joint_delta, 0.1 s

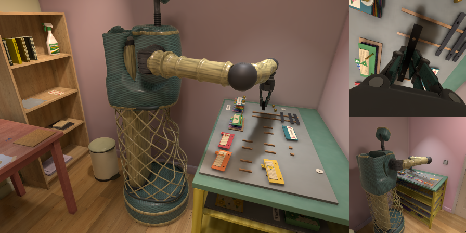R joints 91 29 85 101 -91 -85 -12, 726 1 134, 1 1 -100, 99 -11 1, 18. Torso joints 711. Base. Camera 469 -1342 632, -20 88 -43, 97 23 0

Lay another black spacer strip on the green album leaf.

R498547498575496498528491 T503 B500500500
